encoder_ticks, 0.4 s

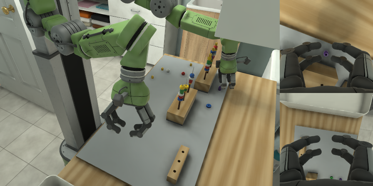R joints 14 -13 87 40 112 133 -80, 513 -386 209, 6 -33 -94, -98 -18 0, 24, tips 18 -21 130, 18 20 131, -18 20 130, -18 -20 130. L joints -2 44 22 18 150 88 -92, 706 188 46, 16 6 -98, 35 -94 0, 22, tips 18 19 131, 18 -19 131, -18 -19 131, -18 19 131. Torso joints 791. Base. Camera 713 -689 649, -36 68 -64, 88 47 0
2209,1905,3035,2508,3324,3564,1139,24,18,-21,130,18,20,131,-18,20,130,-18,-20,130,2020,2543,2294,2252,3756,3046,999,22,18,19,131,18,-19,131,-18,-19,131,-18,19,131,791,0,0,2048

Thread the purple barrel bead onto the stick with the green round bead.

2209,1904,3036,2509,3324,3565,1139,24,18,-21,130,18,20,130,-18,20,130,-18,-20,130,2020,2618,2169,2237,3786,2963,1037,22,18,20,131,18,-19,131,-18,-20,131,-18,19,131,791,0,0,2048
